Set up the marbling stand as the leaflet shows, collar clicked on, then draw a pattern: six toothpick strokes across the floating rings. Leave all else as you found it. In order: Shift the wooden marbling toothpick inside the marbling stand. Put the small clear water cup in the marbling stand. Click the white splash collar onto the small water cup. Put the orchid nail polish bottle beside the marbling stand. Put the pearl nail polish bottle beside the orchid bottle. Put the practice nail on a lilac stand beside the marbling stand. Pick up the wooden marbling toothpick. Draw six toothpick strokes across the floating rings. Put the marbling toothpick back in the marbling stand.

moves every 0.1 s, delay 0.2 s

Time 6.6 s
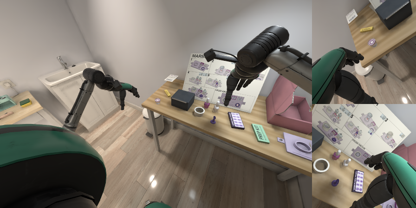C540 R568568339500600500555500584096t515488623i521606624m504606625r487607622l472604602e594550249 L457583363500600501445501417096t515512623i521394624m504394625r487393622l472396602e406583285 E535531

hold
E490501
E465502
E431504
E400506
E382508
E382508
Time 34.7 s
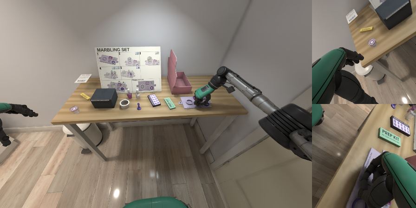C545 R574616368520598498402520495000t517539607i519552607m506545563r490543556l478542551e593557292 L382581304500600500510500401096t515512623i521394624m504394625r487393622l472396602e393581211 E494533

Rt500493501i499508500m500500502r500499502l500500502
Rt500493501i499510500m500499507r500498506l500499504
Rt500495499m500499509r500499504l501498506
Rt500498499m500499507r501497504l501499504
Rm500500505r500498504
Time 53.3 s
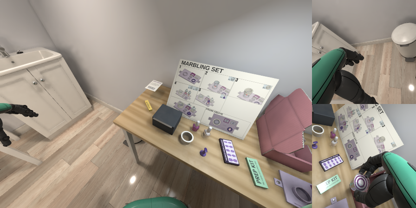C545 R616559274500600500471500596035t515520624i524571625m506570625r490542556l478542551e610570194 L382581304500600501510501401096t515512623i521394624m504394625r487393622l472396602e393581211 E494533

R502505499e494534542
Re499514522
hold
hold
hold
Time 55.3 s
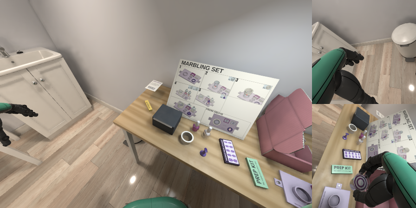C545 R626570265500600500424500565035t516520625i524571625m506570625r490543556l478542551e612563191 L382581304500600501510501401096t515512623i521394624m504394625r487393622l472396602e393581211 E494533

R507517494500481499500e507473494
R506522495500480500500e507472495
R504531497500480500500e506473496
R502539498500481499500e507474500
R501544499500481499500e509473504
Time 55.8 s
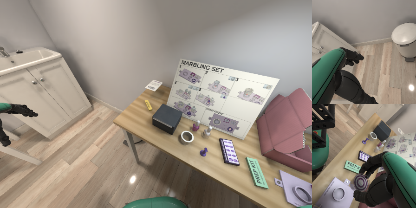C545 R630579262500600500406500534035t516520625i524571625m506570625r490543556l478542551e615549187 L382581304500600501510501401096t515512623i521394624m504394625r487393622l472396602e393581211 E494533

R500544500500482500500e510479508
R500538500501488500500
R500529500
R500515500500499499500
hold
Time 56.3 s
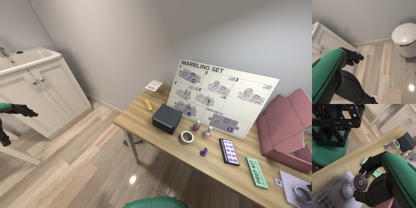C545 R630601261500600500400500507035t516520625i524571625m506570625r490543556l478542551e619542190 L382581304500600500510500401096t515512623i521394624m504394625r487393622l472396602e393581211 E494533

R500500500
hold
hold
hold
R500499500
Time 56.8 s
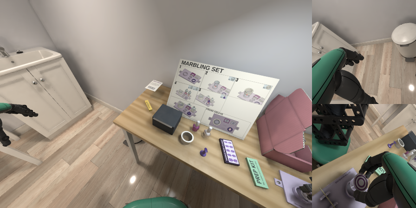C545 R630603261501600499400501506035t516520625i524571625m506570625r490543556l478542551e619542191 L382581304500600500510501401096t515512623i521394624m504394625r487393622l472396602e393581211 E494533

hold
hold
R500499500
hold
hold
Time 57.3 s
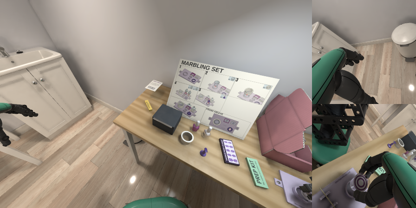C545 R630603261501600499400501506035t516520625i524571625m506570625r490543556l478542551e619542191 L382581304500600500510501401096t515512623i521394624m504394625r487393622l472396602e393581211 E494533

R503503502501500501500
R506507504
R505509503
R501509501
R500509500
